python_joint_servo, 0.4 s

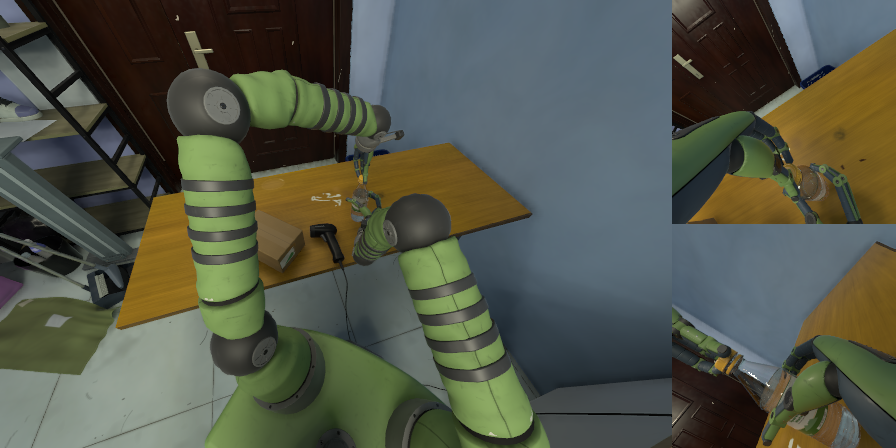R joints -52 71 -17 105 31 -72 82, 656 227 861, 62 79 0, 79 -62 0, 64, tips 15 0 146, 23 79 144, 6 79 144. L joints -3 25 13 99 -61 57 86, 655 217 968, -7 -9 -99, -76 -64 11, 28, tips 15 -20 147, 23 -63 144, 6 -63 144. Torso joints 365. Camera 42 34 1473, 57 27 -77, 43 -90 0
right.servo_j([-0.905, 1.243, -0.297, 1.829, 0.533, -1.264, 1.430])
right.gripper.move(0.064)
right.move_thumb(0.015, 0.000, 0.146)
right.move_index(0.023, 0.079, 0.144)
right.move_middle(0.006, 0.079, 0.144)
left.servo_j([-0.056, 0.435, 0.234, 1.723, -1.071, 1.003, 1.503])
left.gripper.move(0.028)
left.move_thumb(0.015, -0.020, 0.147)
left.move_index(0.023, -0.063, 0.144)
left.move_middle(0.006, -0.063, 0.144)
torso.move(0.365)

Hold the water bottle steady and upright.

right.servo_j([-0.905, 1.242, -0.298, 1.829, 0.531, -1.263, 1.431])
right.gripper.move(0.049)
right.move_thumb(0.015, 0.012, 0.148)
right.move_index(0.022, 0.067, 0.141)
right.move_middle(0.006, 0.073, 0.143)
left.servo_j([0.254, 0.400, 0.474, 1.752, -0.840, 0.674, 0.545])
left.gripper.move(0.013)
left.move_thumb(0.015, -0.025, 0.147)
left.move_index(0.023, -0.061, 0.143)
left.move_middle(0.006, -0.060, 0.143)
